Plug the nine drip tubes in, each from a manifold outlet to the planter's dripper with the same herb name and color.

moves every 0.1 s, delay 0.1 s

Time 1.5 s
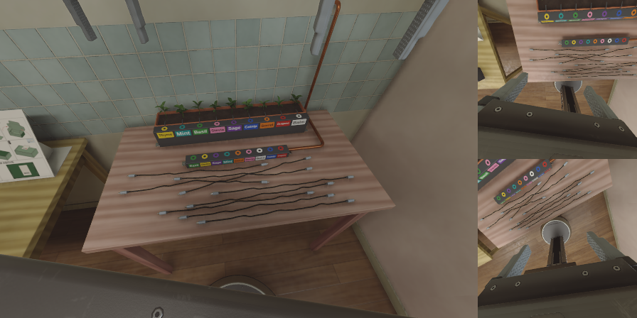C551 R544530324500600500599500488110e580467270 L435539363500600500599500488110e421477301

hold
B500500496
B500500485
B500500470
R503500500 L503499500 B500500455
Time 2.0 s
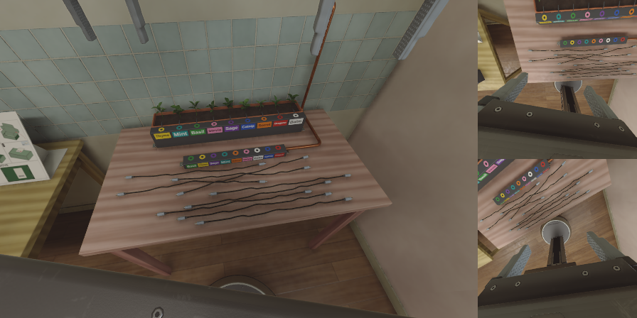C551 R544530324500600500599500488110e580467271 L435539363500600500599500488110e421477300

B500500444
R504500499 L505499500 B500500437
B500500430
B500500428
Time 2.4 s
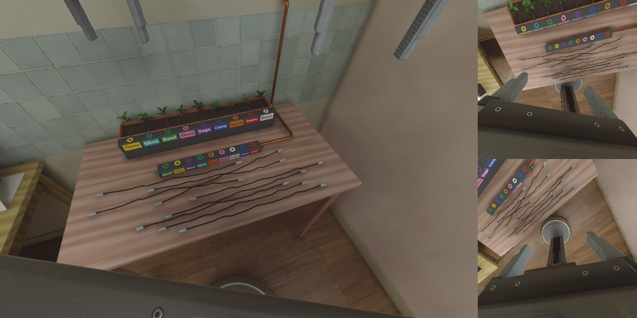C551 R544530324500600500599500488110e579467272 L435539363500600500599500488110e419477299

B500500432
L499500500 B500500436
L499500500 B500500443
B500500454
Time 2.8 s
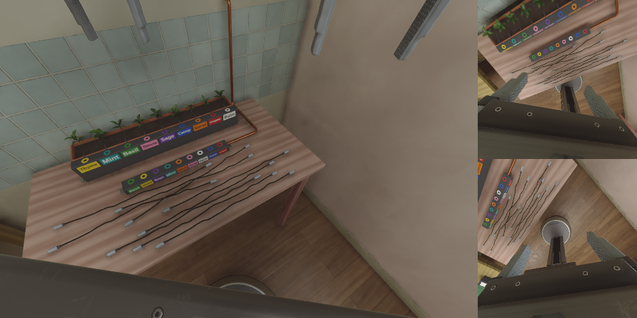C551 R544530324500600500599500488110e579467272 L435539363500600500599500488110e420477300

B500500468
L497500499 B500500482
R497500500 B503500495
L496500499 B514500500
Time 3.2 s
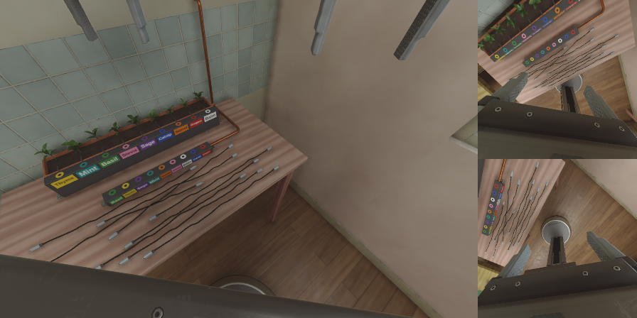C551 R544530324500600500599500488110e580467270 L435538363500600500599500488110e421477301

B529500501
B542500501
B551500500
B553500500
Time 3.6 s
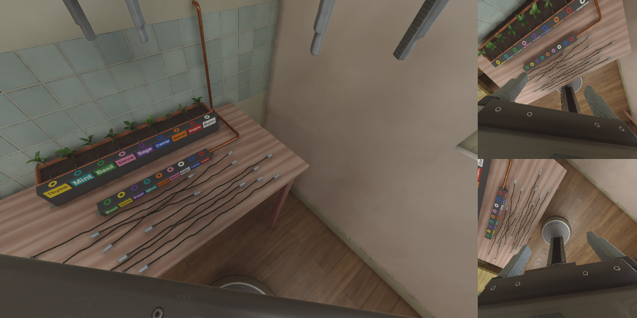C551 R544530324500600500599500488110e581467268 L435538363500600501599500488110e421477300

B549500500
B539500500
B525500500
B509500501
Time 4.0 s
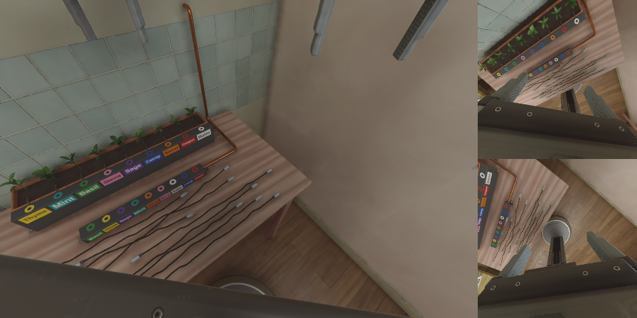C552 R544530324500600499599500488110e580467267 L435539363500600499599500488110e421477298

B501500507
B499500517
B499500529
R497500503 B500500540
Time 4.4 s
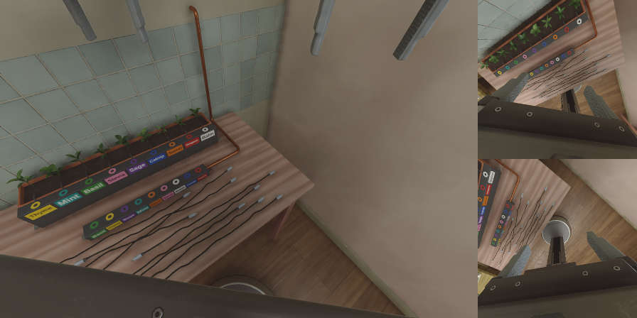C551 R544530324500600500599500488110e580467270 L435538363500600500599500488110e422477303

L497502503 B500500551
R497500502 B500500558
L497500498 B500500565
B500500570
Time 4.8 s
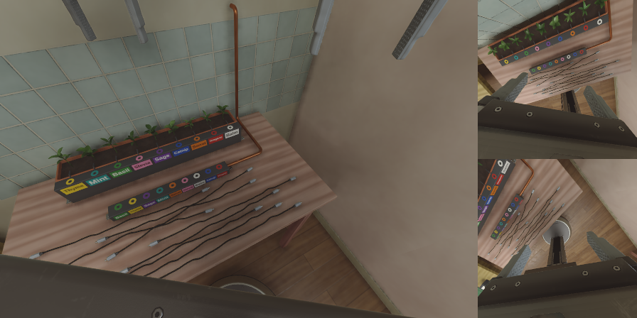C551 R543530324500600500599500488110e581467267 L434539363500600500599500488110e423477302

B500500574
B500500575
L500500500 B500500576
B500500575
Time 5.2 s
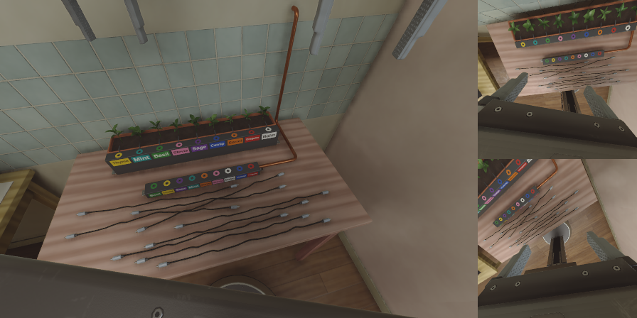C551 R543530324500600500599500488110e581467268 L434539363500600500599500488110e423477303

B500500571
B500500567
L501499499 B500500559
B500500551
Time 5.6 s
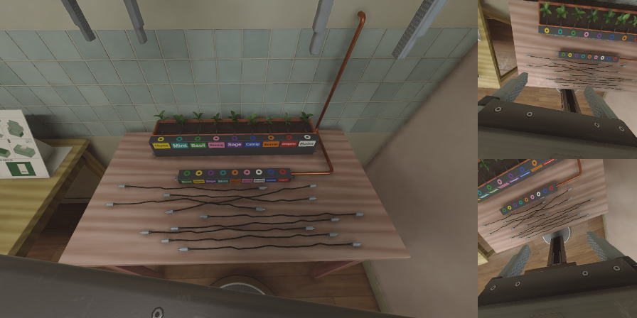C551 R544530324500600500599500488110e581467268 L434539363500600500599500488110e423477303

B500500541
B500500532
L502500500 B500500521
R502500499 B500500510
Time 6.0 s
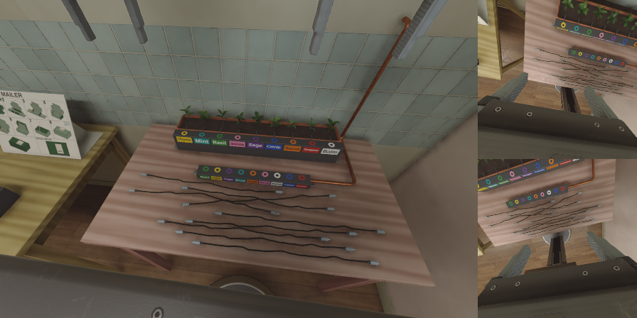C551 R543530324500600500599500488110e580467269 L434539363500600500599500488110e421477302

L502499500
hold
L502500500
hold
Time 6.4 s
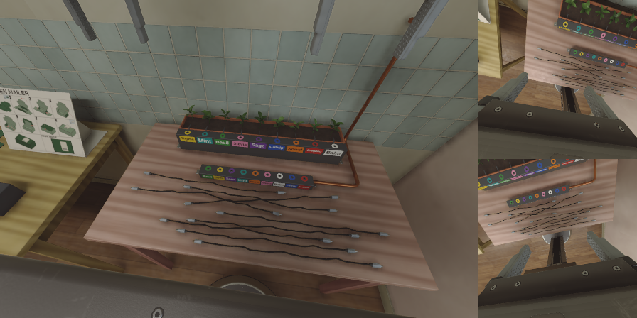C551 R544530324500600500599500488110e580467270 L435538363500600500599500488110e421477301

L499500500
hold
hold
hold
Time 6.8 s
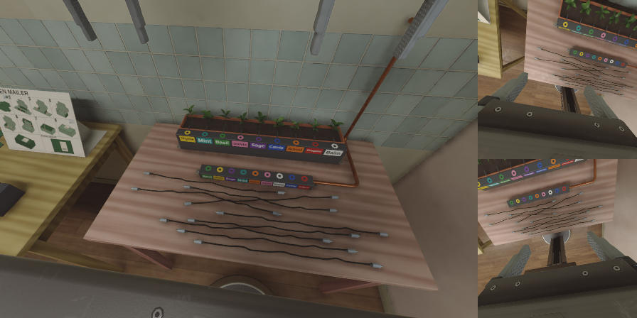C551 R544530324500600500599500488110e580467270 L435539363500600500599500488110e421477301

hold
R500497500 L500497500
R500491500e500491500 L500491500e500491500
R500484499e502483501 L500484500e498483500
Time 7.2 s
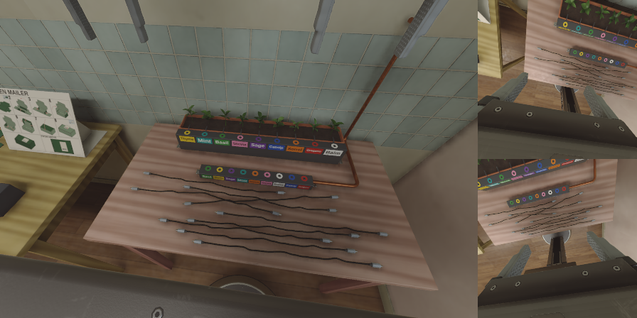C551 R544529324500600500599500488110e580467270 L435538363500600500599500488110e421478301

R500478499e500478500 L500478499e500478500
R500474499e495477498 L500474499e505478500
R500474500e495477498 L500473500e505478500
R500478500e499478500 L500478500e501478500
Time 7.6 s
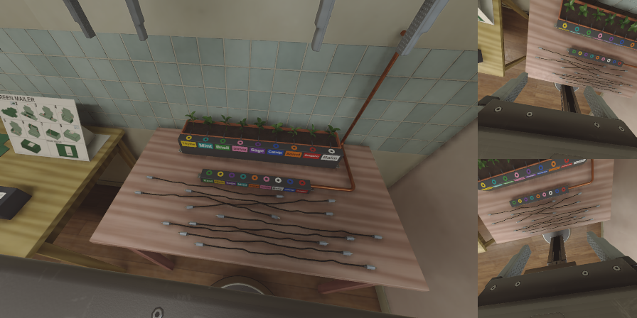C551 R544528324500600500599500488110e579468269 L435537363500600500599500488110e422478301

R500479500e500479500 L500479500e500479500
R500479500e500479500 L500479500e500479500
R500480500e501480501 L500480500e499480500
R500480500e501480501 L500480500e499480500
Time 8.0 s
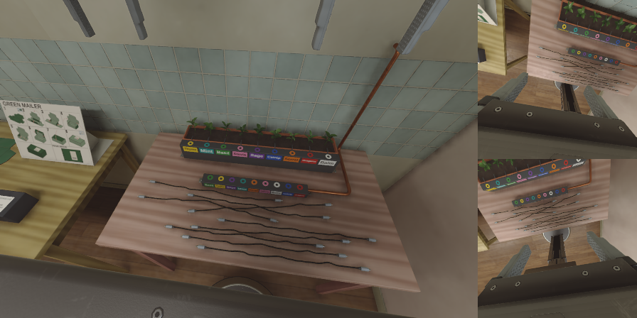C551 R544528324500600500599500488110e579467269 L435537363500600500599500488110e423478301

R500479499e500479500 L500479500e500479500
R500479499e500479500 L500479500e500479500
R500482500e502480501 L500482499e497480500
R500487500e506483503 L500487499e493482501
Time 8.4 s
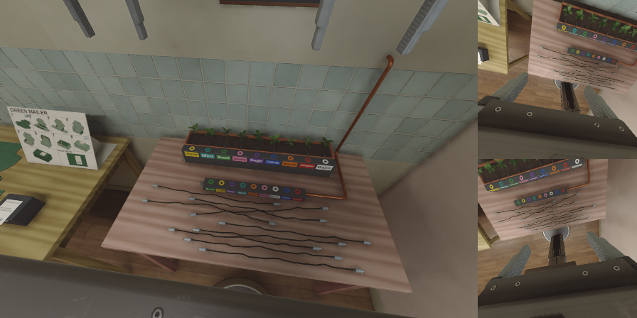C551 R544528324500600500599500488110e579467269 L435537363500600500599500488110e423478301

R500493500e504490503 L500493500e495490501
hold
hold
hold
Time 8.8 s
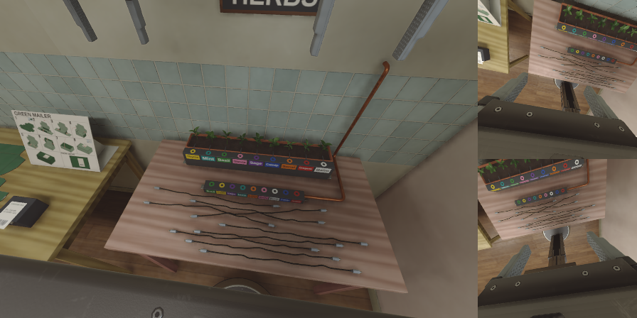C551 R544530324500600500599500488110e580467270 L435539363500600500599500488110e421477302

hold
R503507503501497500460 L497507501500503501460
R506517508502493500460 L494517502500507502460
R510528515503489500460 L492528505501512503460e482507503
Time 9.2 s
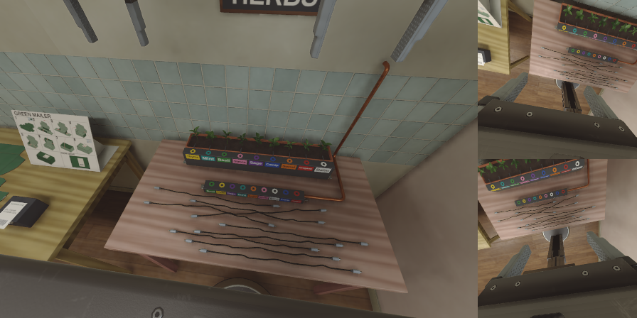C551 R545532325500600501600500491110e581468271 L434541364499600500599501485110e420478302

R513537522504485500460 L493537508502516503500e477510504
R515546526507481500460 L496545509503520502500e472515507
R515552527510478501460 L500550509505523501460
R512554527513477502462e535527518 L507551506507523500460e467528513
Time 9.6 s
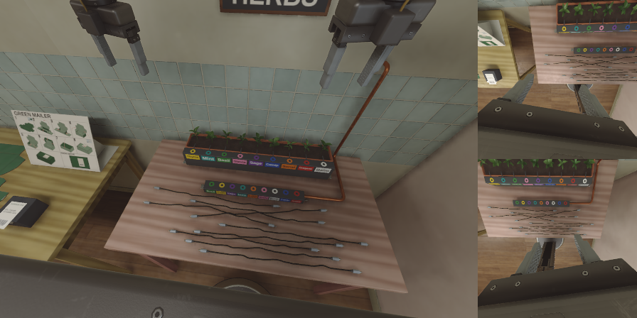C551 R550550335499600509599499516057e591474278 L431558366495600504591506460082e411483304

R509554527515477503500e533529516 L513549504508523499463e467534515
R505552525517478503500e532531515 L517547503509523497500e470536515
R502551523519479503500e531533515 L520547501509523497500e472538515
R499547521520480503500e529535515 L523546499510522497500e477538514
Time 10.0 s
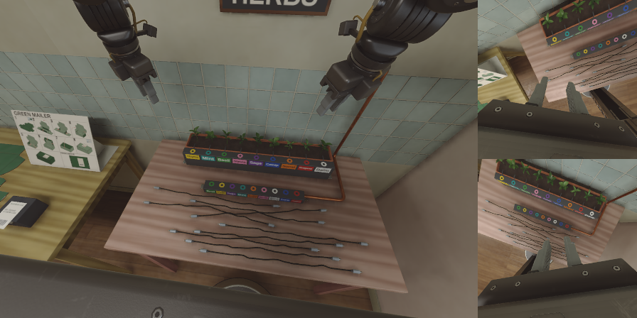C551 R553573346489595529588496548026e605487286 L437580369501599517572511432037e398496310

R497545518522481502500e527538515 L525545497510522496500e482533511
R495544513523482500500e525543516 L527543493511521496500
R493544507524484499500e526556518 L529543490512521496500
R494543500523487498500e524560516 L529542486513521496500
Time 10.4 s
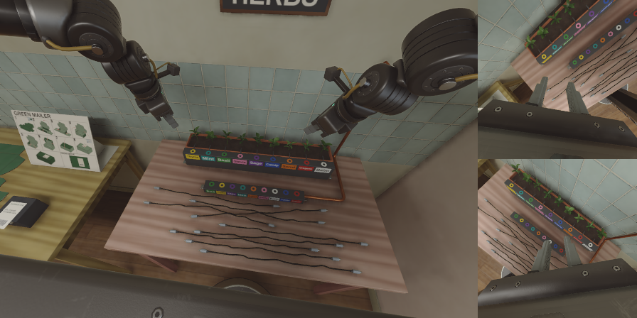C551 R551593353476582552572479566026e617504293 L449600367513594530548521415037e390511316

R495545493522489495500 L529542483514520497500
R497546485519491492500 L526541480515519498500
R500550477516493490500 L523541476516519500500e493548511
R504551470511496488500 L518540472516518502500
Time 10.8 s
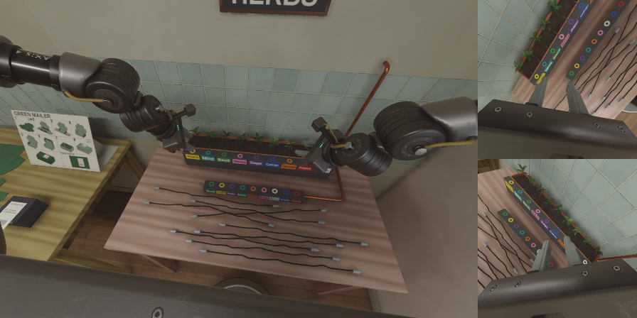C551 R549613349472565571558453566026e625529300 L461618359527586543522539410037e388525321

R507548468507497486500e513569495 L513538471516515505500
R507543468503497487500e512562487 L508538470515514508500
R508538471499498488500e514564479 L504536469514513511500
R507533474498498489500e514560472 L501535470512512513500
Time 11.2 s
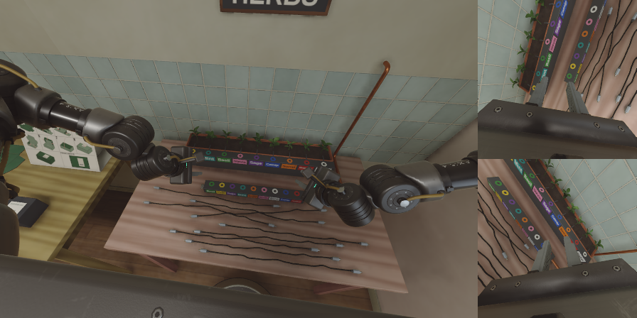C551 R552633335481564575544438565026e630559298 L466634346531577555497559419037e388546325

R507531476497497490500e515560461 L499536470510513515500
R508530477495496490500e512560456 L500536472509513515500e508550498
R508531478495496489500e507556454 L501535474507512515500e510548496
R507529481495496490500e501544463 L503529479504510513500e510541495
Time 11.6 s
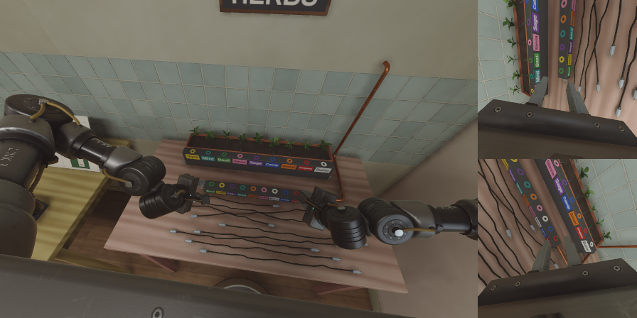C551 R556647325489571570531436570026e636585283 L466650334525575561469566431037e393566327

R506524487495496492500e498527477 L505520487502508509500e505533492
R506520492496497492500e497515489 L506516491501506506500e501527491
R505519493497497492500e495527476 L506515492501505505500e502523492
R506520492496497492500e495535464 L506514492500505505500e501523491
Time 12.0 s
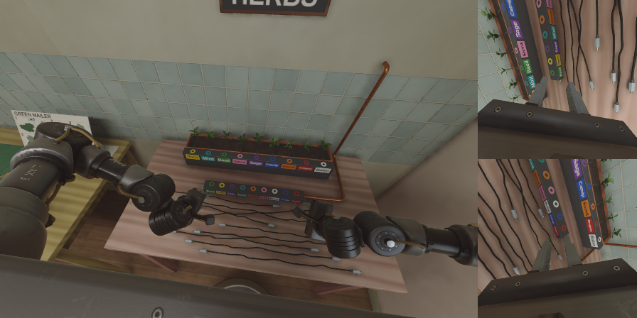C551 R559658320495576565519437575026e636598272 L468660328522577560452562438037e396582324

R510520492496498491500e493533462 L510515490500505505500e498530484
R518518497496500488500e489532464 L516517487500505506500e500540478
R524520500495501485500e488526473 L520521485500506506500e508541479
R531519500493503483500e488520477 L523521485500505507500e512544476
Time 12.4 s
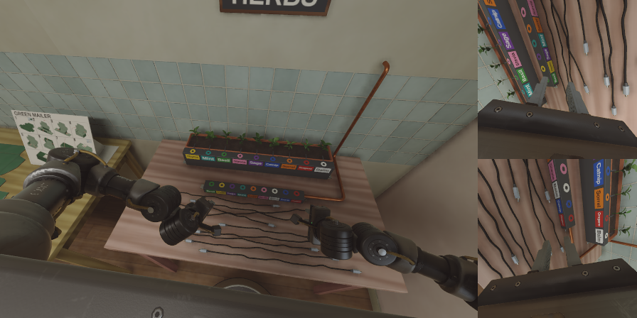C551 R565667317506580559508440580026e632614256 L473667323520579559442558442037e396596317

R540519494490505482500e486523469 L524521484500503508500e513552464
R547521482486507483500 L520520480498500509500e515556454
R550520469482508484500 L510517477496497511500e513552446
R549520459479508487500 L496516475493494513500
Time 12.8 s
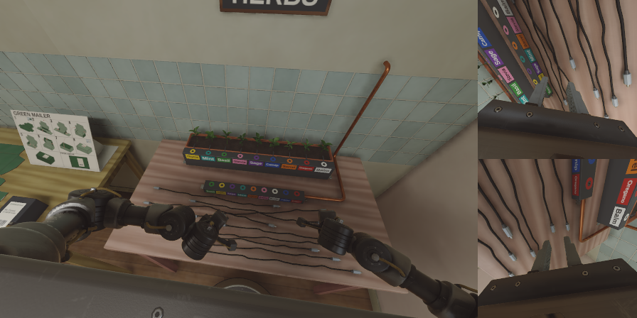C551 R583676312531585543500455589026e626624241 L482676315511582556434548442037e401618301

R545520452477507490500 L483518472489493514500
R539518449477507493500 L476518469486493515500
R531515452479506496500 L474516469486494514500
R523511458482505498500 L477513472487496511500
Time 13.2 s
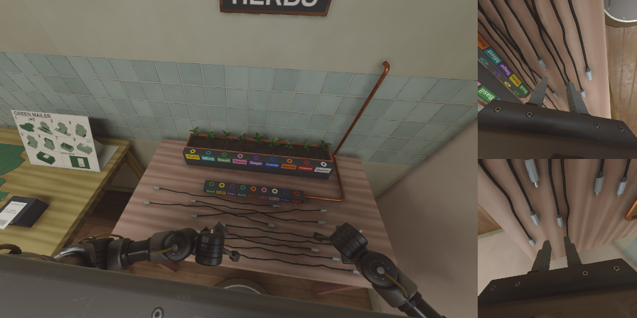C551 R602685292545589510506486599026e619630222 L475684303487591540432522429037e405635274

R517508465486504499500 L481510476489497508500
R511505473490503500500 L486507481492497506500
R507503482493502500500 L491504487494498504500
R504502489495502500500 L494503492496499502500
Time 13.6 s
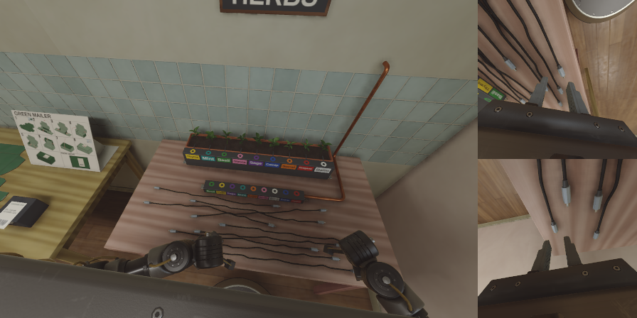C551 R608688278545589490511506599026e614632213 L467688294476594525434503425037e406640260

hold
R500500499
hold
hold
R500507503500499499500 L500506503504502505500
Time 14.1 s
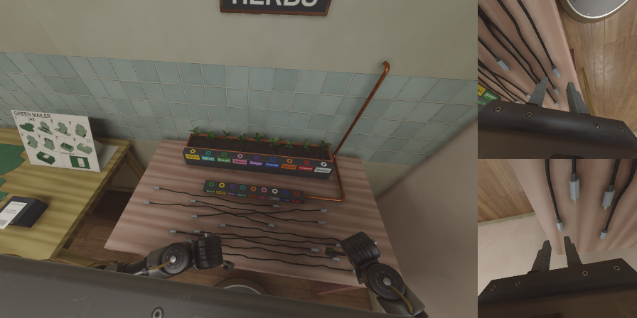C551 R609688276545588487512509599026e613632211 L466689292475594522435500424037e406640257

R499513506500498499500 L500513505507505509500
R499516506500498500500 L500516506507504508500
R500516503 L500516504504502505500
R500514501 L500514501
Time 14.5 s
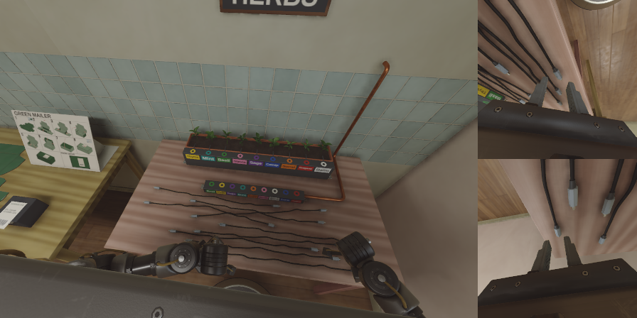C551 R609693277546588488510509599026e613633213 L466693294467589531431500427037e408639266

R499512499 L500511499500501500500
R499509499 L500509499
R500507500 L499507501
R500506501 L500506501
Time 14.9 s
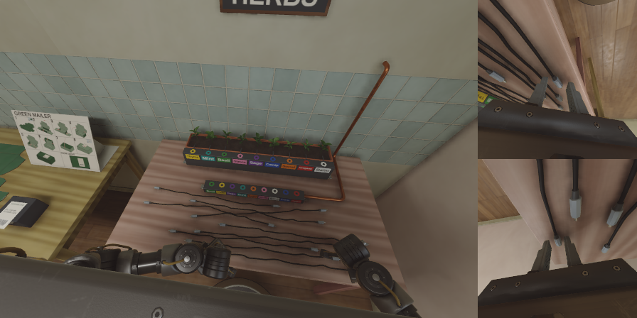C551 R609698277546588488510509599026e612633214 L466698294466588533430500428037e409639269

R500504501 L500504500
R500503500500499500474
hold
R500503500
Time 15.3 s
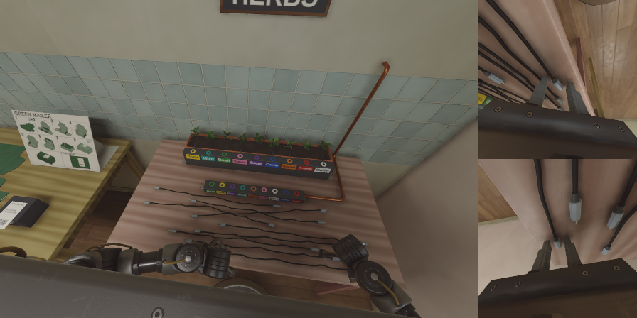C551 R609699278547588489510508599024e613633215 L466700295466588533430500428037e410639270

hold
L500503500500500500463
hold
hold
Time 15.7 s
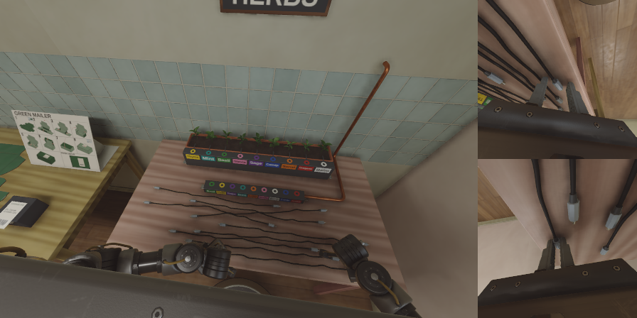C551 R609699278547588489509508599011e613633215 L466700294466588533430500428036e410638269

L500503500
hold
hold
hold
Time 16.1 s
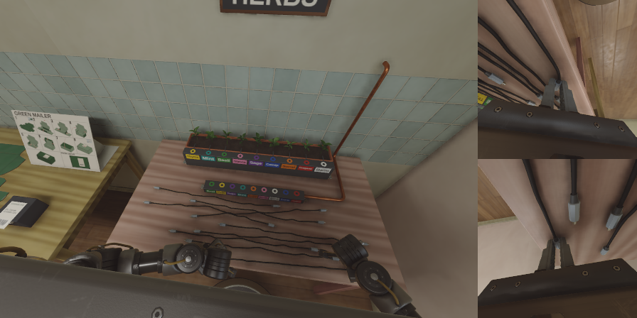C551 R609699278547588489509508599011e613633215 L467700294466588533431500428011e410639269

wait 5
R500499499501501500500 L499499501500497497500
R500495501503502500500 L500495502501493493500
R501488504506502500500 L501488503502489489500
R500483505508503500500 L502483503503486486500
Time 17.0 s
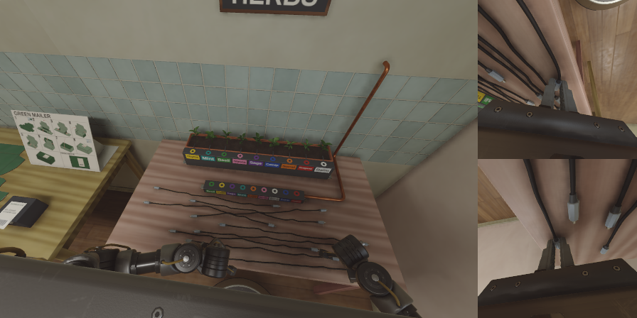C551 R608698278546588490510506599011e613632214 L467699294469589532434504425011e408638268

R499479508509503499500 L503479504503483483500
R498478510510503499500 L506478506503482481500
R499477513511504500500 L507477507503481481500
R499477514512504501500 L509477508504481481500e488497494
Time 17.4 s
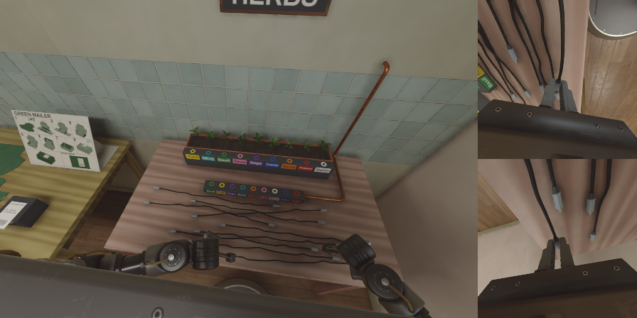C551 R608690282547588500514492599011e619629214 L468690296484594530457521412011e402637263

R499477516513504500500 L510477510504481482500e491497496
R498477519513504500500 L512477511503481482500e496499493
R498477522513504501500 L514477512502480481500e500501491
R497477524513504502500 L516476514502480481500e503503494
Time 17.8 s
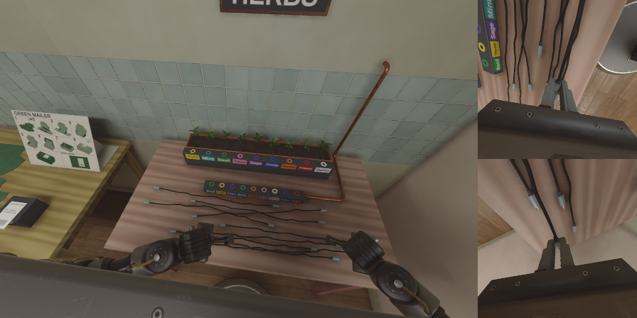C551 R608680289547587514521474594011e625625217 L473680300501595532492532406011e398637259

R497476527515504502500 L518476516502480482500e507504497
R497476530515504503500 L521477518502480482500e510504502
R498476536516505504500 L524476521502480482500e515505507
R496476540518505505500 L528476523502480482500e519505514
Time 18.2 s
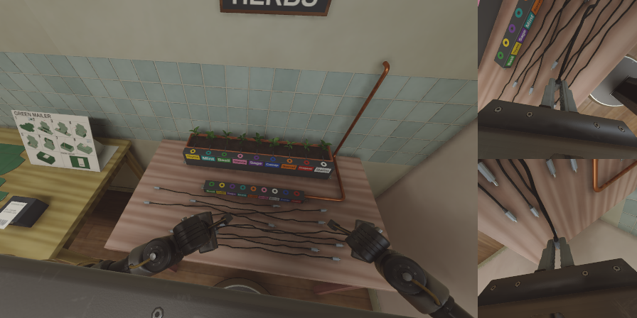C551 R606669300545584529527455585011e629622223 L480670307517591538530532410011e402638258

R496476546519504505500 L532478526501479483500
R496476553520504507500 L537478530500479483500
R496479558520504509500 L542480533500480484500
R495481561521503511500 L544484535500482486500
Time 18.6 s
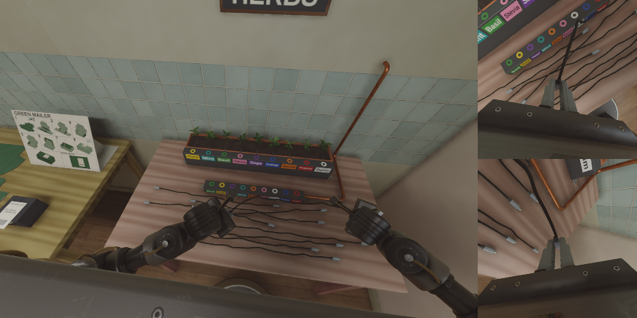C551 R604659320541577549538437568011e632619234 L494659318526585546563521425011e412640267

R495484563520502512500 L545488537500484488500
R496487563519501514500 L546493535500487489500
R495493562518500518500 L547499535502490491500
R496495561517499520500 L546504534503493493500
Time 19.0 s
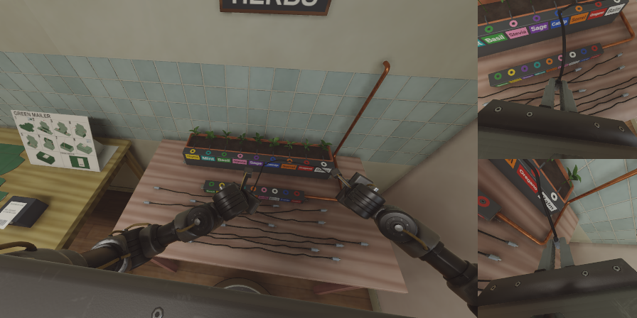C551 R602652347531566568553429546011e633616248 L513654334529579553582508443011e428637282

R496501556514498523500e481512515 L542510533504496494500
R498505549512498524500e485507517 L537517529506499494500
R498509541509497526500 L531522524508503493500
R499512532506496527500 L525524519509506493500
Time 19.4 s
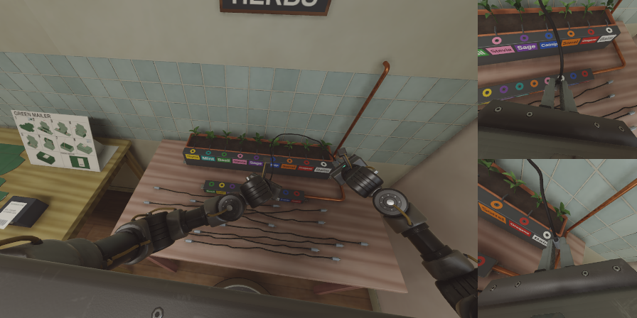C551 R600652371509557582574441533011e624621255 L532658348532573560587503450011e442633292

R499514523503496527500 L518527513509507493500
R499515515500496527500 L513528509510509492500
R500514509499496524500 L508527506510509492500
R501513505498496521500 L504525503509509493500
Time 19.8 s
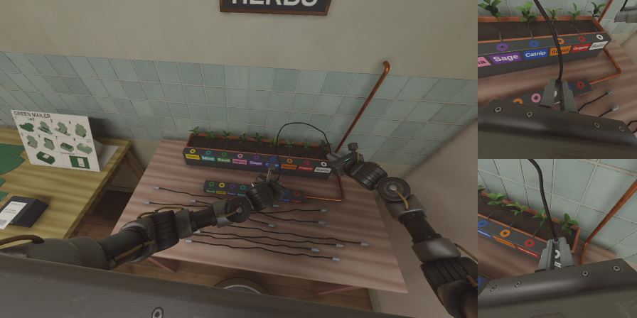C551 R600657383483551584590473535011e620622261 L541669356546560565582501442011e444633292

R501511502498497517500 L501520501507508494500
R501508500498498512500 L500516499505506495500
R500507499498499506500 L499512499
R500507499 L499509499
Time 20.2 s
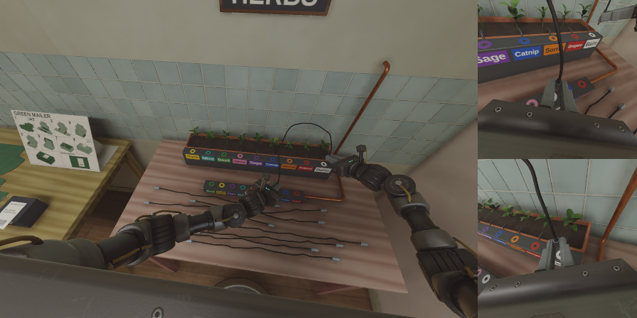C551 R600662384466547582592498539011e619620266 L543678357558548566575500434011e442634290

R499505499500500500500 L499505499
hold
hold
hold
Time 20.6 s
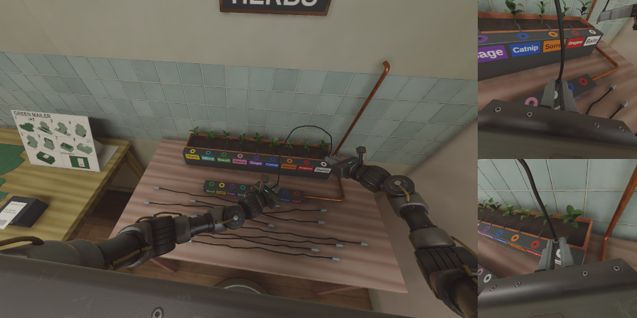C551 R600664384465547581592500539011e619621266 L543680357559548566574500433011e442634289

R500508500 L499506500501501500500
R500515501 L498513501
R500515501500501500500 L499514501500500499500
R501510500 L500510500
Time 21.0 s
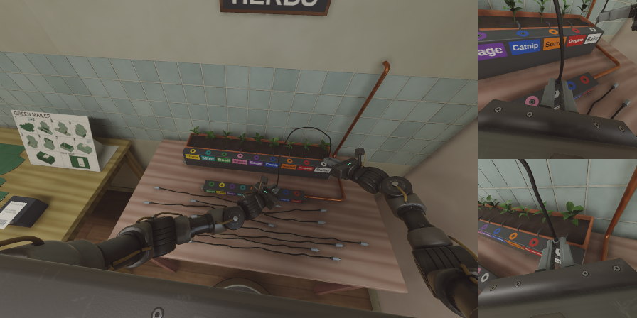C551 R600667384465547581592500540011e618621267 L542683357559547565574501433011e443635289

R500507499 L500506500500500500500
R500505500 L499505500
R500507500499500500500 L499506500500500501500
R500510500498500500500 L499509500499500502500
